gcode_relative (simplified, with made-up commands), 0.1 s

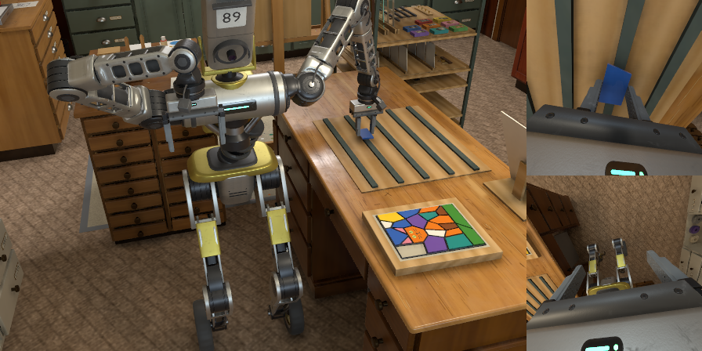R 317 -126 352, 0 0 -100, 0 -100 0, 110. L -162 505 38, 0 0 -100, 0 -100 0, 42. Base. Camera 1397 -177 931, -83 16 -54, 22 98 -5

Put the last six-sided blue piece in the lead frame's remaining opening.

T2 G91 G1 X6.7 Y9.8 Z7.4 A0.0 B0.1 C1.7 S38.4
